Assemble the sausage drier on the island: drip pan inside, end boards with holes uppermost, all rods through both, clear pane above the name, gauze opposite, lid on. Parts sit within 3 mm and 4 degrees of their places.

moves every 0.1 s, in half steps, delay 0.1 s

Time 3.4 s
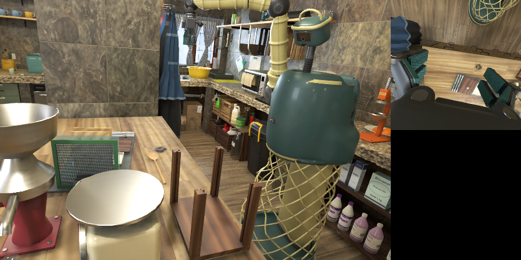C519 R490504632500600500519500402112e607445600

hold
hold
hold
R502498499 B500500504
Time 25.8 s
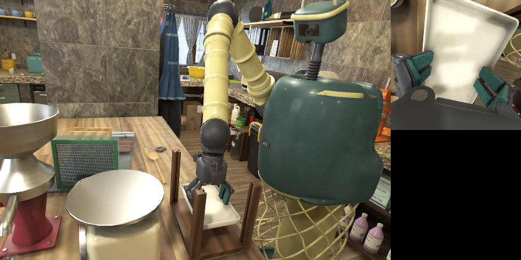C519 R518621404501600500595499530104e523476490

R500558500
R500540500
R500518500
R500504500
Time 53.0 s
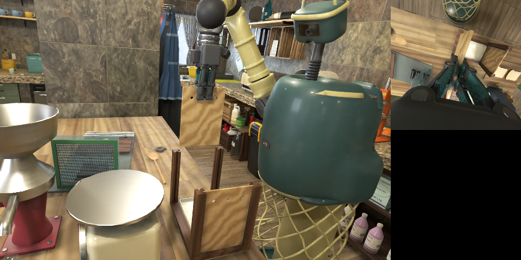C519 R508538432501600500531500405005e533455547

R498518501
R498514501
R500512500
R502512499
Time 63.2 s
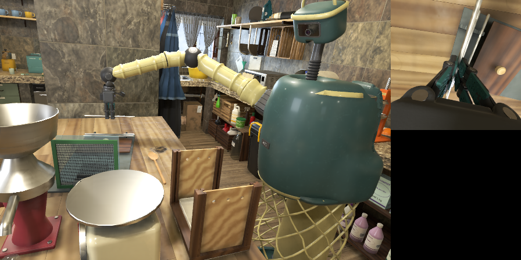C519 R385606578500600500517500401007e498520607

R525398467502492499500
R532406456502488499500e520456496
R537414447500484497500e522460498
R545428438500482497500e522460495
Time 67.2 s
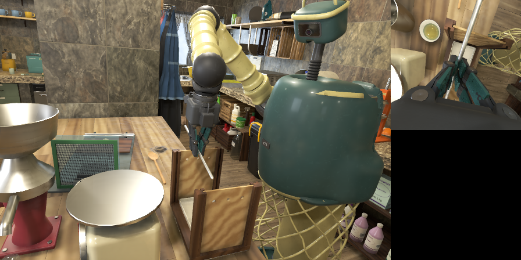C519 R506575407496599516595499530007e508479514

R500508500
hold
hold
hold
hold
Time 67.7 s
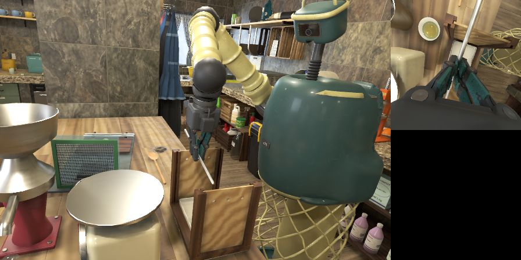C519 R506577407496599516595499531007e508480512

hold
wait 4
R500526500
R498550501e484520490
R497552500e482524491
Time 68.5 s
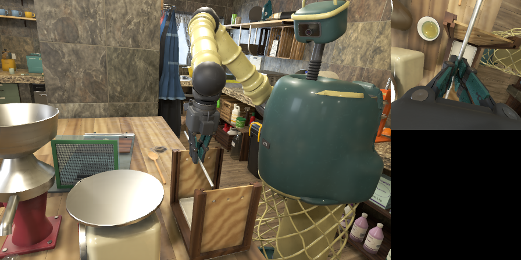C519 R506581407496599516595499531007e507480511

R499540498
R503522497
R505506493
R502500490
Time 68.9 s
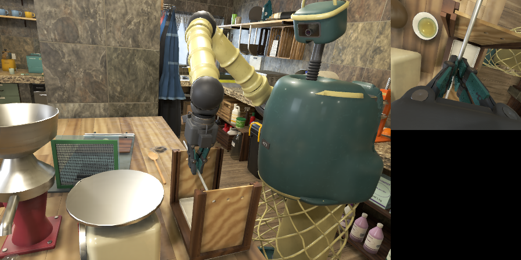C519 R506588407496599516595499531007e505484509

R501500489
R503502487
R506502488
R506502488
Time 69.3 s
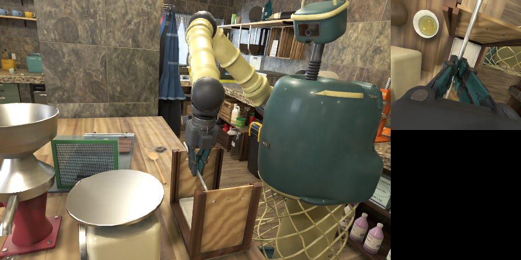C519 R506588405496599516595499531007e505484507

hold
hold
R505500491
hold
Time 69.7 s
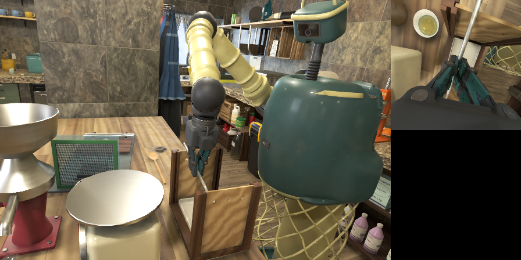C519 R506588405496599516595499531007e505485506

hold
hold
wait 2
R503500495
R500498503
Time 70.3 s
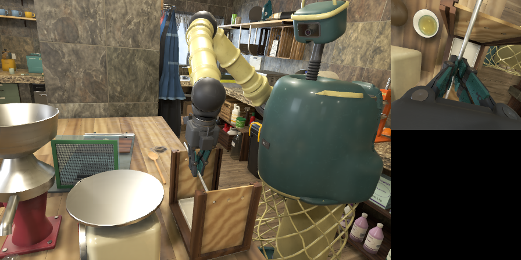C519 R506588405496599516595499531007e506484506

R499496511
R502496512
R504496505
R505498493
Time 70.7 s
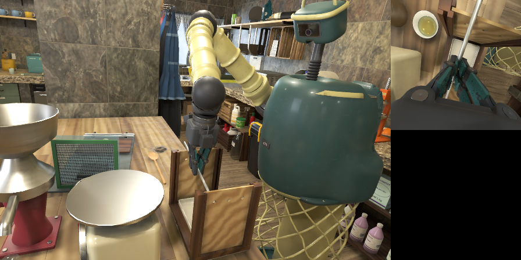C519 R507588406496599516595499531007e506484508

R506502488
R506502488
R504502489e495508491
R504502492
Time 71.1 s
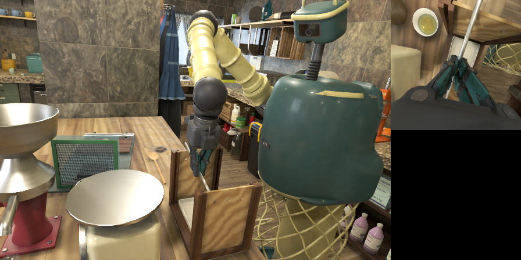C519 R508588404496599516595499531007e506484506

hold
hold
hold
hold
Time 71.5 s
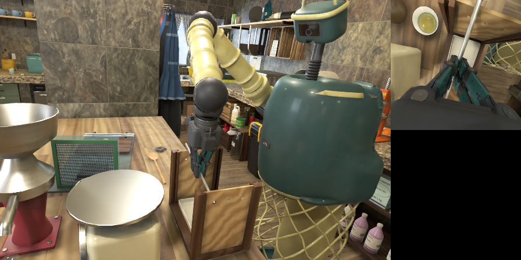C519 R508588403496599516595499531007e505485505

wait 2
R498500501
hold
R500500500
hold
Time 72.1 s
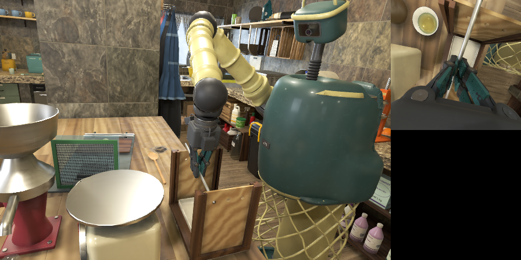C519 R508588403496599516595499531007e505485506

hold
R506504479
R513508459
R515510455
R511510463498500501500
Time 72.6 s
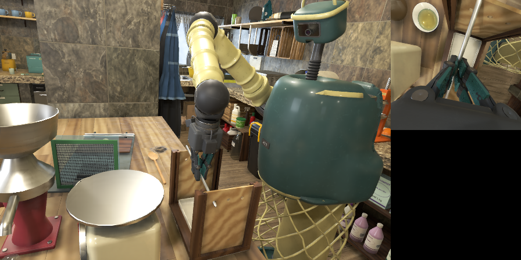C519 R509589399496599516595499531007e506486501

R503508482496500501500
R502508496493500498500
R500510500492502496500e481512518
R500510500489502496500
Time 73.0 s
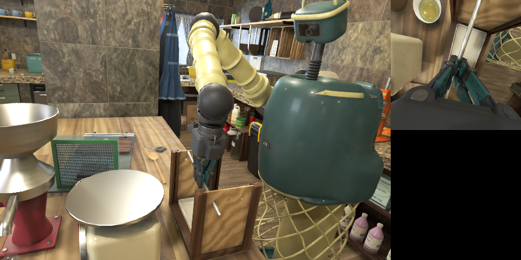C519 R510591394496599512595500531007e507487498

R498510501489500496500
R498508501490500498500
R500508500490500498500
R501508502493500498500
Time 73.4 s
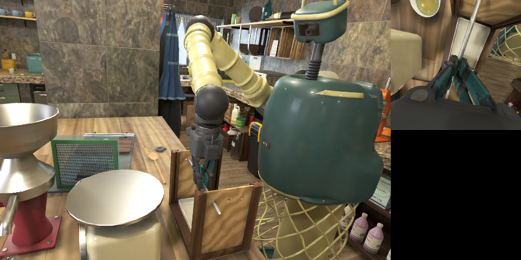C519 R510593394499600504595499531007e503489503

R498504507496500498500
R496502511
R496500511
R498500510
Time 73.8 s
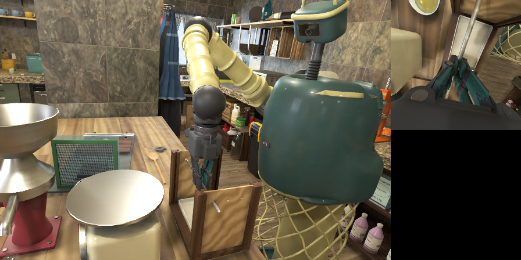C519 R510594395501600500595499531007e501490506

R499500508
hold
hold
hold
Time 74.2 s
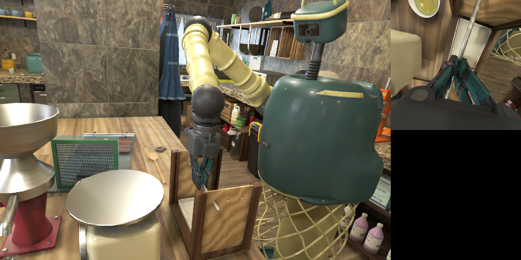C519 R509594397500600500595500531007e501489508

hold
hold
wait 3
R497500513
R494500521
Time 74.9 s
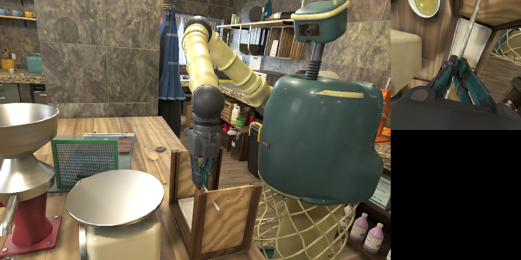C519 R509594397500600500595499531007e501489508

R495500517
hold
hold
hold
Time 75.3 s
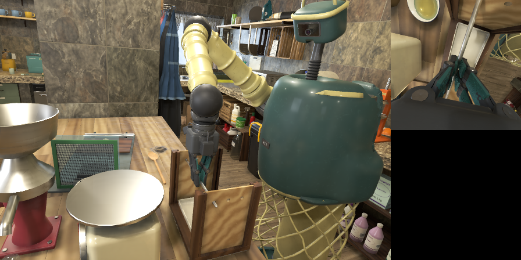C519 R508594400500600500595499531007e501489510

R501502502500502500523
hold
hold
R500498500500502500500
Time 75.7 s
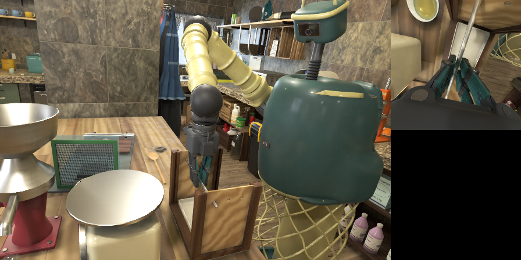C519 R509594400500600500595499531023e501489510

hold
R500472500e502496509
R500438500e508484519
R497422503e513474523
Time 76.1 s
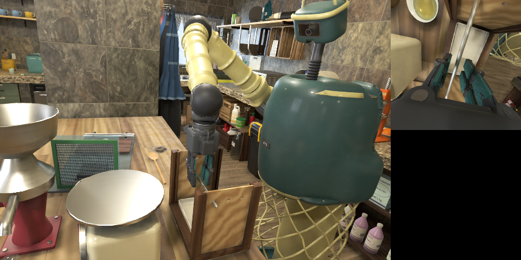C519 R509592400501600500595499530030e501488511

R496426508500502500500e514474524
R485450523500508500500e506482533
R468474544500514500500
R452490567502518499500
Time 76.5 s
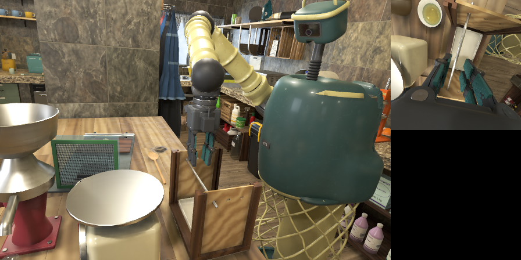C519 R507577402500600500596500528030e503483517

R442496580502522499500e492494576
R437498587500524500500e493498583
R435500588500526500500e495496583
R437500587500526500500e499498578
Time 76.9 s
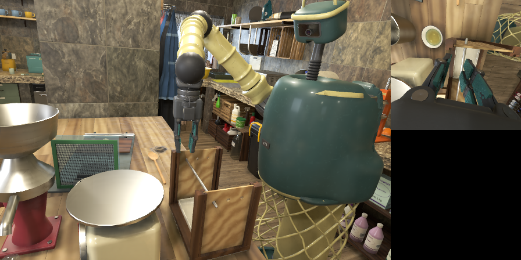C519 R495576419501600500599499512030e502481534

R437500587501526502500e500500577
R437500587503524500500
R437498587502524499500
R437498587500526500500e507504572
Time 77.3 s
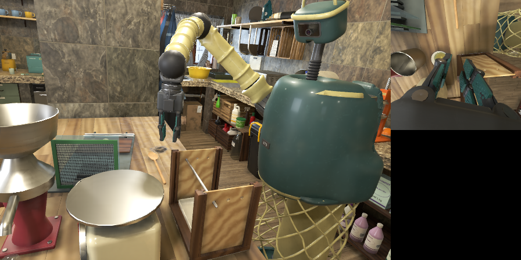C519 R481576439501600500600499492030e502481552

R437498587501526502500e505508570
R437500587501524502500e507510566
R437500584501524502500e509510562
R437500584500526500500e511510558
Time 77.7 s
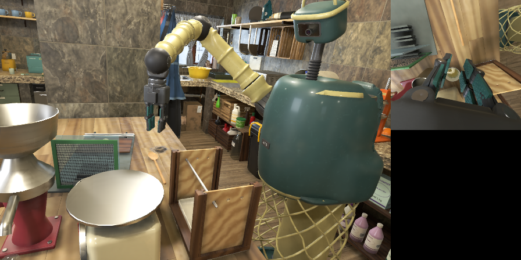C519 R467576459501600500596499473030e504483568

R437498587500526500500e511510555
R437498587503526500500e510512554
R437500587503526500500e509512549
R435500586501524502500e509512547
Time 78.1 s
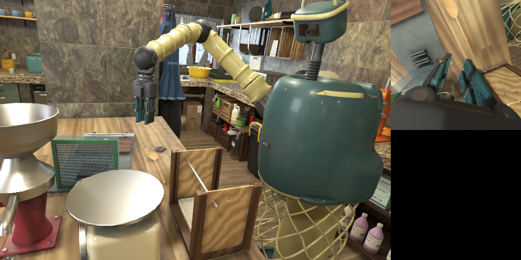C519 R453576478501600500589499454030e506486581

R435498586501524502500e511514545
R438500586501526502500e510514541
R438500586501526502500e507514538
R435498586500524500500e506514533
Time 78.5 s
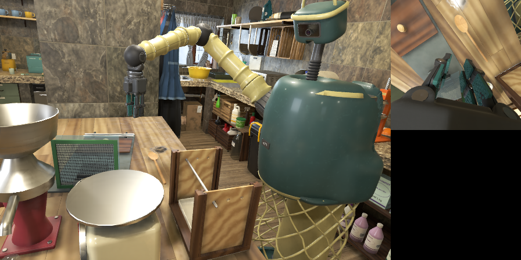C519 R439576498501600500579499438030e509489592

R437498584500524500500e504516530
R438500586503526500500e503518526
R437500587503526500500e500516523
R435500586501524502500e501516520
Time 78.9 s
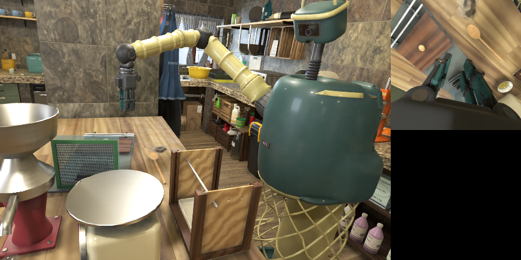C519 R425576517501600500565499424030e510493599

R437498584501524502500e498516517
R438500586501526502500e496518514
R437498584501526502500e493518511
R437502584501524502500
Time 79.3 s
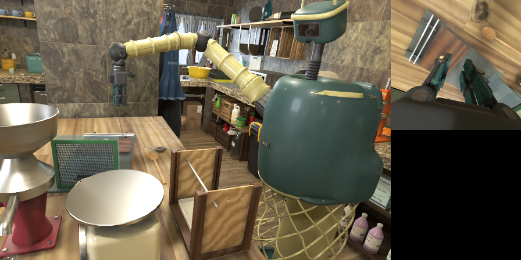C519 R411576537501600499549499413030e509497603

R437506584501524502500
R438518583501524502500
R440532579501524502500e476534499
R447552571501522502500e473542501
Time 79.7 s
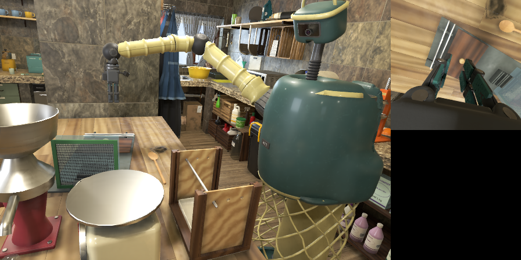C519 R397578556501600499532499405030e506502604

R455572559501518502500e473542499
R467586542501512502500e474544500
R479592525501508502500e477542500
R490582513e481536502
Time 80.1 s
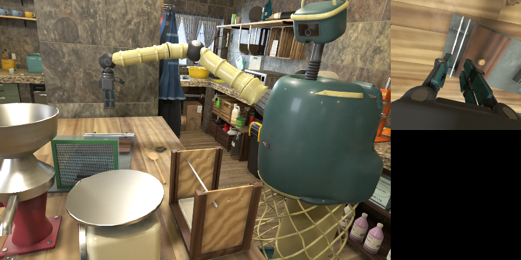C519 R387593570501600499518499402030e500512604

R497564503501502502500e488526502
R500536497
R502512496
hold
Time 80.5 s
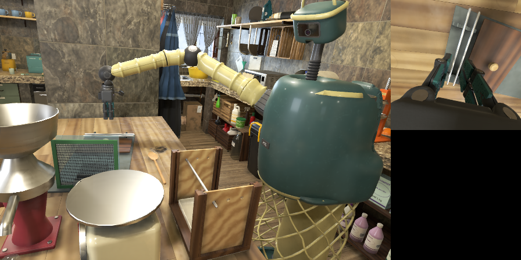C519 R386607572501600500516500401030e498518604

hold
hold
hold
hold
R500496497
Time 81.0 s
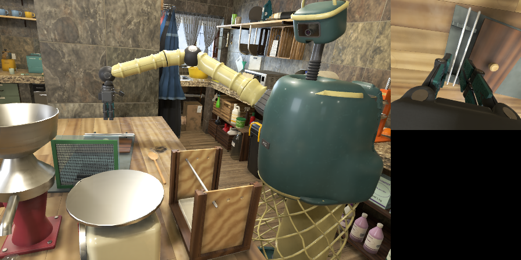C519 R386607572500600500516500401030e498518604

hold
hold
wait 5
R502504499500500500486
R502528499
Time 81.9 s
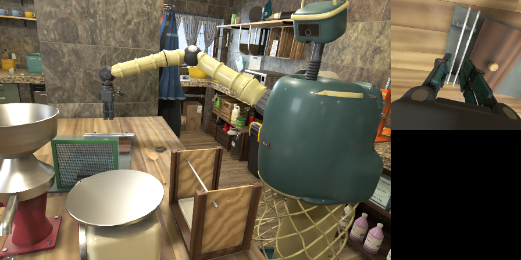C519 R386607572500600500516500401030e498518604

R502556499
R500572497
R499578498e487534500
R502572499e487536503
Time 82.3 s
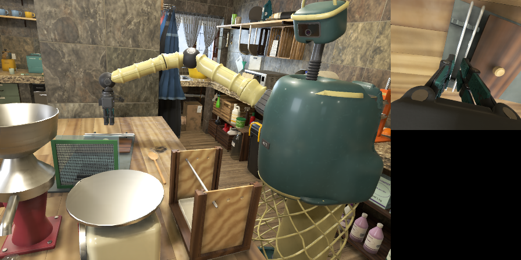C519 R386618572501600500516500401016e495521603

R503564500e488532502
R502550499
R500536497
R500516497
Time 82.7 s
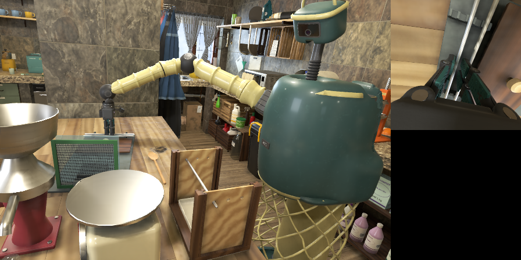C519 R386632572501600500516500401016e493528603

R502504499
hold
hold
R502498499500500500484
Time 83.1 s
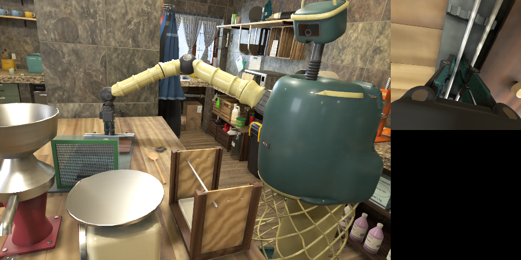C519 R386635572501600500516500401016e492529603

hold
hold
hold
hold
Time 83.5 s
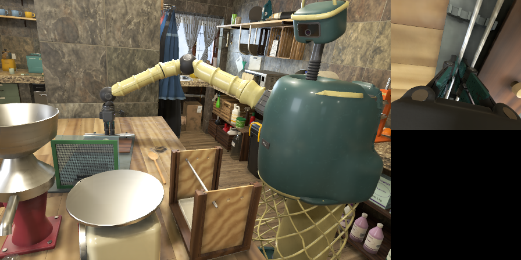C519 R386635572501600500516500401007e492529603

hold
R502460499
R502422499
R503398497e519460508
R505394496e521460506
